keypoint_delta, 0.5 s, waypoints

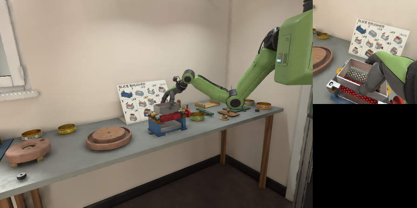R 50 281 1048, -33 93 -18, -47 0 88, 74, tips 15 5 125, 23 94 126, 6 94 125, -10 43 56. Base. Camera 438, -1 25 97, 100 5 0

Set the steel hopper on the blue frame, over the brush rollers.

R500506500492499513506500486t501530497i499486501m500484499r500500500 B500500500
